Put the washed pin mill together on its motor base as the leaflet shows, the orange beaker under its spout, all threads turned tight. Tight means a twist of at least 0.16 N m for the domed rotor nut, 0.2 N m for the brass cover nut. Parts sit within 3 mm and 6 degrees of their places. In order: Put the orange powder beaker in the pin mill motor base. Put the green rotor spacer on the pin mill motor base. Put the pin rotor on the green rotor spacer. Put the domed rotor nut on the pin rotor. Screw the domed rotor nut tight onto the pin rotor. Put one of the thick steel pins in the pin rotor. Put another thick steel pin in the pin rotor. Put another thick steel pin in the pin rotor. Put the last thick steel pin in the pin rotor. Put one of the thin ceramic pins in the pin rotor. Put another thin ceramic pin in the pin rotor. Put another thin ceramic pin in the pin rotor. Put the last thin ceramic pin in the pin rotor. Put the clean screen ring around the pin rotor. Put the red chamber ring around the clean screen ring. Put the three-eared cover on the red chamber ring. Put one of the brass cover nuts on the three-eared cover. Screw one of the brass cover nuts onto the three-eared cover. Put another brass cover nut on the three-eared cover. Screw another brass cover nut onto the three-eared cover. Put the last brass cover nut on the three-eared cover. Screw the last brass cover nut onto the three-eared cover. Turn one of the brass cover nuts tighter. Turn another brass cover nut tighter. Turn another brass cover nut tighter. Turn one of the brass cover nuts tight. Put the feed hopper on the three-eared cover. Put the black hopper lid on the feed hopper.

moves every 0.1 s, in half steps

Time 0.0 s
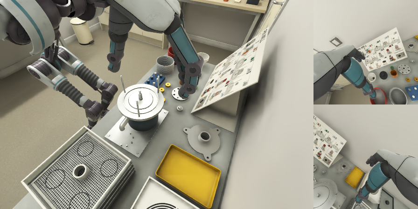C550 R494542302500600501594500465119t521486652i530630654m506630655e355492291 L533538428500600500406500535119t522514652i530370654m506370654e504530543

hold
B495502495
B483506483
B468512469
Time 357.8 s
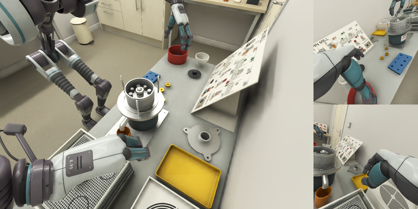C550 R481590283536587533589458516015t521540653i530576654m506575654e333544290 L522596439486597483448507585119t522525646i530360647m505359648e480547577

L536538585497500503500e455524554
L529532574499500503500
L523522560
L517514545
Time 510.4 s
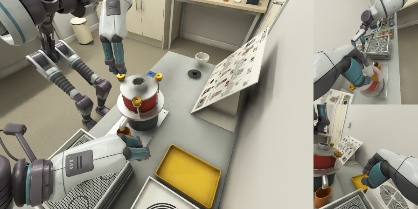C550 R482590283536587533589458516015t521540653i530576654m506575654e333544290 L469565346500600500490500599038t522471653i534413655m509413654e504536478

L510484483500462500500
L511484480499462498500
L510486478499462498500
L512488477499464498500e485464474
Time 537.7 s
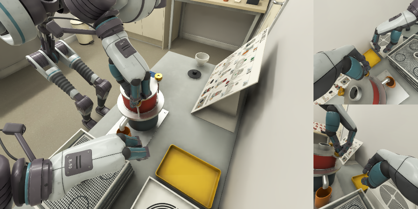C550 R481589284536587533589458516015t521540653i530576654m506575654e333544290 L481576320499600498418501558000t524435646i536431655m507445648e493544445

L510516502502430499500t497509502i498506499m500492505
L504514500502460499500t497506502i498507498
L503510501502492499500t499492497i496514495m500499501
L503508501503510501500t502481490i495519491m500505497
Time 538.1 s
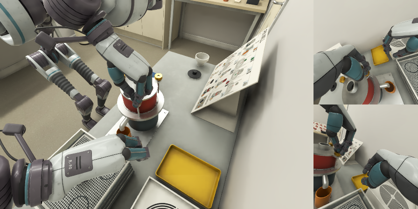C550 R481590283536587533589458516015t521540653i530576654m506575654e333544290 L482576320500600497405501531000t524438646i535432656m507444649e490543439

L503506501503516501500t502481490
L502506499502516499500
L502504499502516499500t502482491m500503498
L500504500501516502500t502482491i492516493
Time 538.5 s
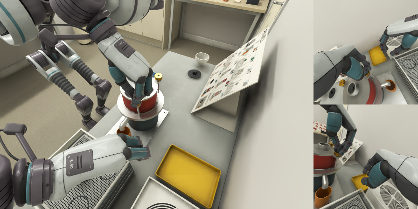C550 R482590284536587533589458516015t521540653i530576654m506575654e333544290 L482576320500600498408500540000t524436646i538435654m507445648e491544441

L500504500501516502500
L500504500500516500500t502482491
L500504500500516500500i494519491
L500504500500516500500i494520491
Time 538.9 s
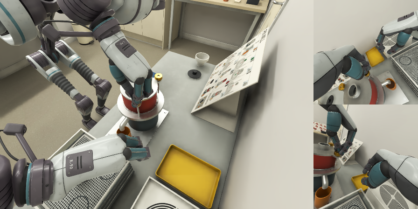C550 R481590283536587533589458516015t521540653i530576654m506575654e333544290 L482576320499600498414500550000t524435646i535432655m508445647e493545444

L500504500501516502500t502484492
L500504500501514502500t502483491m500503499
L500506500500514500500t502487493i495519492m500501500
L498506501500516500500t501491496i496517494m500499502
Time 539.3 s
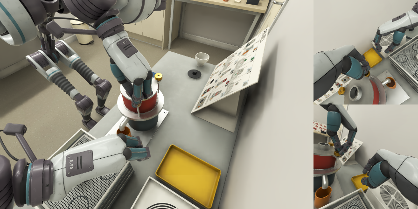C550 R481590283536587533589458516015t521540653i530576654m506575654e333544290 L482576320499600498420500560000t523435647i534431655m508446647e494546446

L500504500503516501500t500495498i497515494m500497502
L500504500503516501500t500499500i497513495m501495503
L500504500500516500500
L500504500500516500500
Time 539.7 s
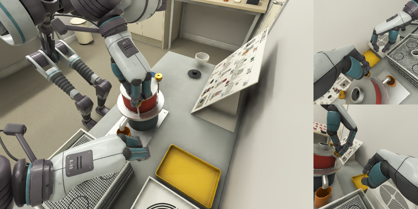C550 R481590283536587533589458516015t521540653i530576654m506575654e333544290 L482576320499600499428500569000t524435647i535432656m508445647e495548448

L500504500501516502500t500497499
Li496514495m500497503
Lt500496499
Lt500495498m500498502
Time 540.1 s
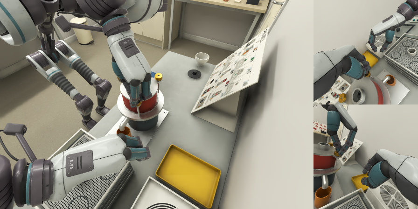C550 R481590283536587533589458516015t521540653i530576654m506575654e333544290 L482576320499600499433500574000t524435647i536432656m507445648e496549449

Lt500494498i495514495
L500506500500502500500t500493497i495515494m500498501
L500506500500506500500t501492496m500499501
L500506500500512500500t501491496i495517493
L500504500500516500500m500500501
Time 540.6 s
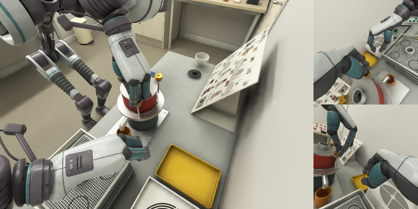C550 R481590283536587533589458516015t521540653i530576654m506575654e333544290 L482576320499600499436500577000t523435647i536432656m507445648e496549450

L500504500501516502500t501493497i495515494m501499502
L500504500501516502500t499500499i497511496m500496503
L498504501500516500500t498507501i498508498m500493505
L500504500500516500500t497514503i499504499m500489506
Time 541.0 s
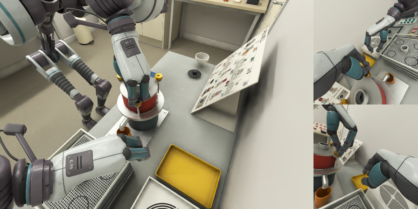C550 R481590283536587533589458516015t521540653i530576654m506575654e333544290 L482576320499600499447500585000t524437647i536432656m507445648e497551451

L500504500500516500500t496514504i499503500
L500504500500516500500m500489506
L500504500500516500500t496512504
L501504502501516502500t496512503i499502499
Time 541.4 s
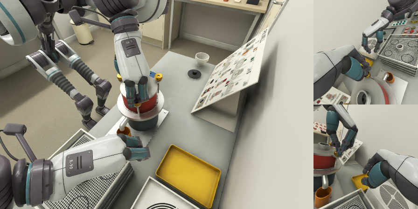C550 R481590283536587533589458516015t521540653i530576654m506575654e333544290 L482576320499600499457501590000t523439647i536432656m507444649e497553452

L501504502501516502500m499490506
L500504500500516500500t497511503i500501500
L500504500500514500500t498505502i499504499m500493504
L500504500500514500500t500490496i497512495m500499500
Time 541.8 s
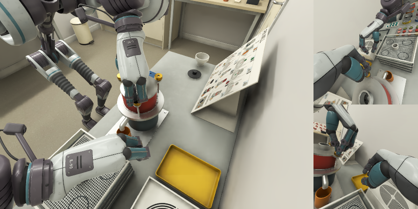C550 R481590284536587533589458516015t521540653i530576654m506575654e333544290 L482576320499600499467501594000t523442647i536434656m507443650e498554453

L502504499500516500500t502477489i494518491m499506496
L502504499501516502500t502476489i494517492
L502504499501516502500m501505497
L500502500500516500500t504485493
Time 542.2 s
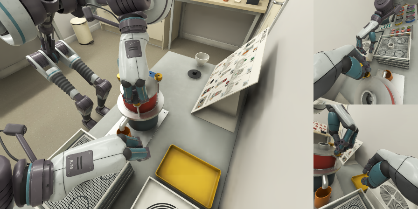C550 R481590283536587533589458516015t521540653i530576654m506575654e333544290 L482577320498600499478500598000t521429643i535441653m506446648e498556454

L500500500500516500500
L500500500500516500500
L500502500500516500500t504488494i494511494m502503498
L500502500500514500500
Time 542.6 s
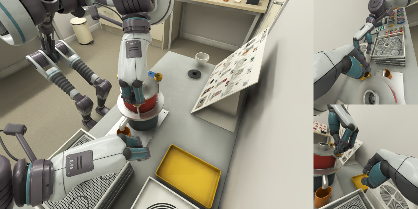C550 R481590283536587533589458516015t521540653i530576654m506575654e333544290 L482577320498600499489500599000t523429644i535439653m507446647e498557453

L501500502500514500500t503491496i495510495m500502499
L501500502500516500500t499497498i497509497m499498502
L502502499500516500500t499503500i498506498m499494503
L502502499500516500500t499510504i499502499m500491504
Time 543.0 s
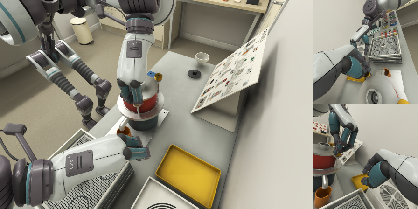C550 R481590283536587533589458516015t521540653i530576654m506575654e333544290 L482577320498600500501500600000t522430644i536440653m507447647e498559453

L502502499500514500500t497516506i500498500m500488505
L500500500500514500500t497520508i501496502m500486507
L500502500500516500500t496520508
L500502500499516503500t495520507i501497502
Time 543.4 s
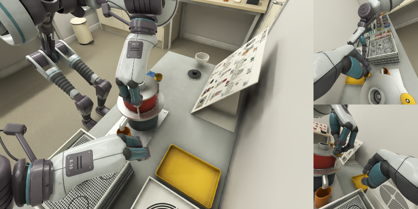C550 R481590283536587533589458516015t521540653i530576654m506575654e333544290 L482577320498600500512501599000t523431645i536437655m507445647e497560452

L502500499499516503500i501497501m499486506
L502500499500516500500t494520506i502498501
L500500500499514498500i502497501
L500500500500514500500t494519506
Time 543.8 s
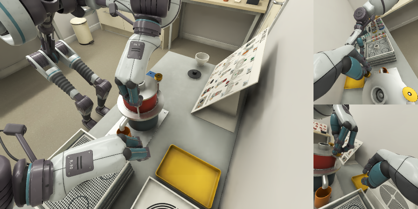C550 R481590283536587533589458516015t521540653i530576654m506575654e333544290 L482577320498600499523501597000t522432644i537438655m507445646e497561451

L500500500500514500500t493519505
L500500500500510500500i502496501m499486507
Lm498486508
hold
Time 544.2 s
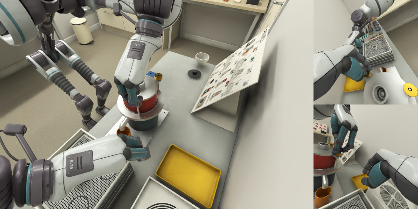C550 R482590283536587533589458516015t521540653i530576654m506575654e333544290 L482577320498600499529501596000t522437645i539435655m506442648e496562450

Lt492525506i502496501m498482508
L500502500t493519505m499489506
L499504498500502500500t494515503i499499500m499491504
L501508497501508502500t499508502i498501500m500495503
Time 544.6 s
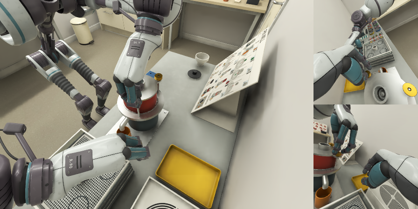C550 R481590284536587533589458516015t521540653i530576654m506575654e333544290 L482575320498600499530502595002t516456649i539433656m505433652e496562450

L502508499501514502500t501506502i497501500m501496502
L502508499500516500500t502505502i497502500
L500506500500516500500t502508502m502498502
L500506500502516499500t502505501
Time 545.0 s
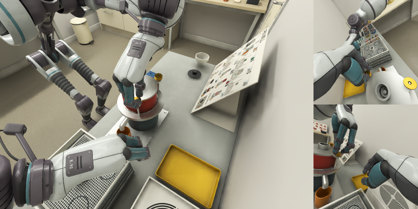C550 R481590283536587533589458516015t521540653i530576654m506575654e333544290 L482575320498600499540502591009t518463651i536434656m507432653e495562448

L500506500502516499500t502503501i499501499m501499502
L499506498501514502500t502502501i499501499m501500502
L500504500501514502500m501500502
L500504500500516500500i499500500m501501502
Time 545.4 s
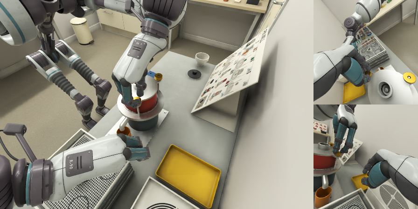C550 R481590283536587533589458516015t521540653i530576654m506575654e333544290 L482575320498600499550502587010t520466652i535436655m508434654e494562445

L500506500500516500500t501495499i499502499m500499500
L500506500501516502500t502480495i497509496m500505497
L500506500503516501500t504467489i496515493m499511493
L500502500502516499500t504468488i495516493m499513493
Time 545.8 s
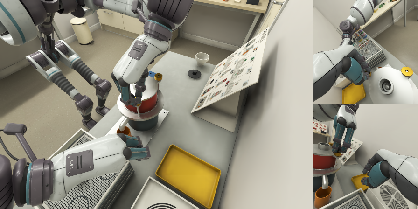C550 R482590284536587533589458516015t521540653i530576654m506575654e333544290 L482576321498600500560501580000t521455651i534440653m508442649e492563443

L499502498500516500500
L498500494498516501500i493513494m500504498
L497500493500516500500i494509495
L500500494499516498500i495512494
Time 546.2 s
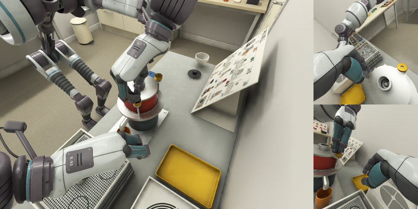C550 R481589284536588532589458516015t521540653i530576654m506575654e333544290 L481575322497600500568502573000t521451650i531441653m508442649e491563440

L506502493499516498500t505472487i498514492m499510496
L504504498500516500500t505473488i497513493
L505504502498514501500
L507502501498514501500i500521492
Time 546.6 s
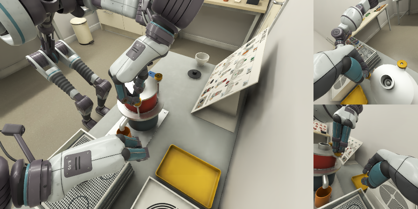C550 R481590283536587533589457516015t521540653i530576654m506575654e333544290 L481575321497600500576503565000t520449650i528437654m506443650e489562437

L505502502500516500500
L503504501501516497500
L500504500501516497500
L500504500500514500500i496517492
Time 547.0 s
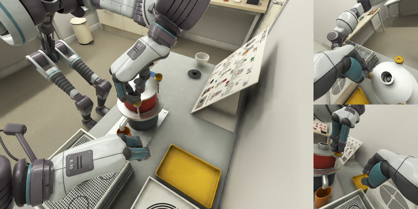C550 R481590283536587533589458516015t521540653i530576654m506575654e333544290 L481575321498600500583502555000t521450650i532442654m507444650e487561434

L502504499500514500500
L502504499500514500500t505472487i497512492
L500504500500514500500
L499504498500514500500i495511493
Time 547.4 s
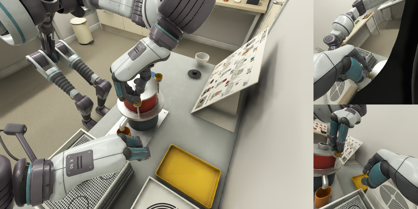C550 R482590284536587533589458516015t521540653i530576654m506575654e333544290 L482575321497600500588503548000t522448650i535442653m507444650e485560431

L499502498500514500500i494511494
L499502498500514500500i495514493
L500502500500512500500i497520492
Lt504477489i496516493
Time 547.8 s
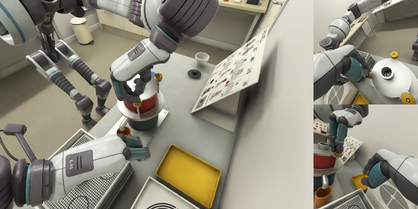C550 R481590283536587533589458516015t521540653i530576654m506575654e333544290 L482575321497600500592503539000t521446649i532438654m507444650e483558428

Li496516492
hold
hold
L501502497500498500500t505480491i502516492m501506496
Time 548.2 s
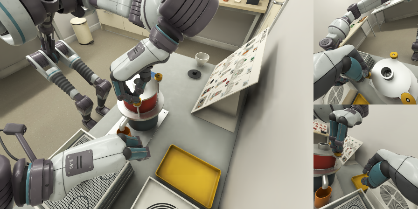C550 R481590284536587533589458516015t521540653i530576654m506575654e333544290 L481575321497600500592503539000t521446649i526435654m507444650e483558428

L501502497500496500500t503496498i505505497m502493501e507492510
L500502500500494500500t500516503i504488500m501478504e511490517
L501502502500492500500t498525504i502480500m501479503e513490516
L500500500500492500500m500483504e510490513
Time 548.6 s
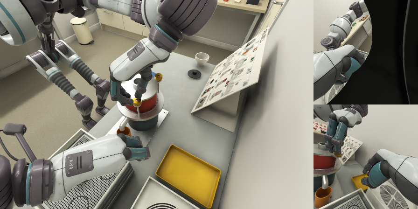C550 R481590284536587533589458516015t521540653i530576654m506575654e333544290 L481575321497600500590502543018t522461652i533421654m509424653e484556430

L502504499500494500500t499520503i501489501m500488502e509490511
L502502499500494500500t500507501e509490511
L500500500500494500500t500501500i500498500e508494514
L498498501500494500500t500498500m500498500e507496510
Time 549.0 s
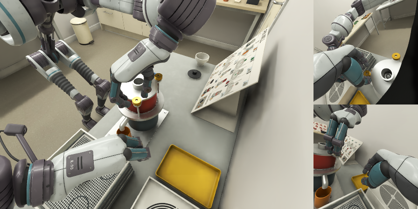C550 R482590283536587533589458516015t521540653i530576654m506575654e333544290 L482576321497600500588502547037t521472653i533414655m509414655e486554432

L500498500500492500500e507498510
L502500499500492500500
L501502502500494500500
hold
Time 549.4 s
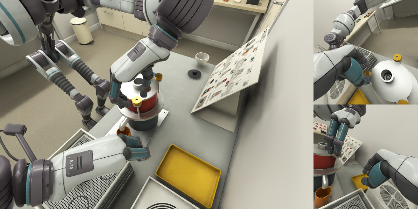C550 R482590283536587533589458516015t521540653i530576654m506575654e333544290 L482576321498600500586502551036t521471653i533414654m509414655e487554434

L500500500
hold
hold
L504510498499488498500
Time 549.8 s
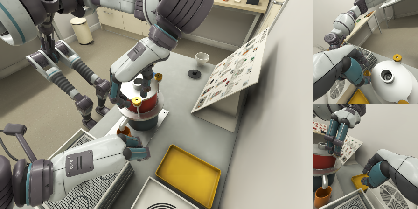C550 R481590283536587533589458516015t521540653i530576654m506575654e333544290 L482576321498600500586502552036t521471653i533414654m509414655e488554434

L510520498498472496500
L509516501498446496500
L505506502499424498500e544504579
L499498503498416501500
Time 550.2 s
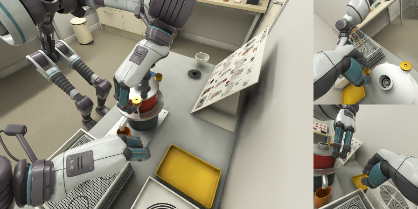C550 R482590283536587533589458516015t521540653i530576654m506575654e333544290 L483579321500600500562500578036t521470653i533414654m509414655e494557445

L498498501498416501500
L497500499498418501500e524468557
L497500499497418499500
L498498501497418499500e509470527
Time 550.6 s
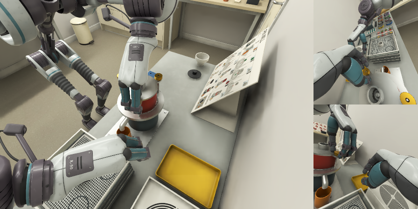C550 R482590283536587533589458516015t521540653i530576654m506575654e333544290 L483579321500600500507500600036t521470653i533414654m509414655e499550456

L498498501497418499500
L497500499500416500500
L498498496500412500500
L499498498499422498500
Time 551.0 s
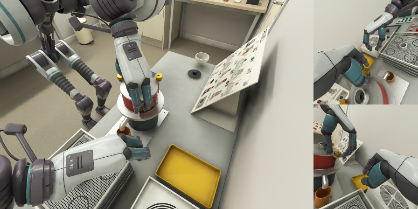C550 R482590284536587533589458516015t521540653i530576654m506575654e333544290 L483579321499600500449500586036t521470653i533414654m509414655e498544454

L499498498498440496500t500499500m500501500e481470467
L500498500501464497500t500495500i500503500m500504500
L500498500502488499500t500494500i500504500m500506500
L500500500502502499500t500495500i500504500m500506500
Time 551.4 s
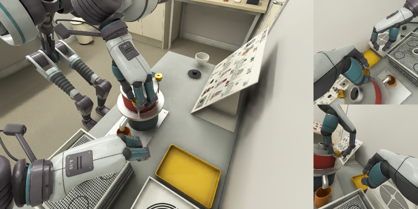C550 R481590283536587533589458516015t521540653i530576654m506575654e333544290 L483578321500600499427500568027t521466653i533417654m509418655e495541450

L501500502499506498500t500496500i500504500m500506500
L500500500499508498500t500496500i500504500m500506500
L500500500500506500500t500496500i500504500m500502500
L500500500501504502500t500501500i500504500m500500499
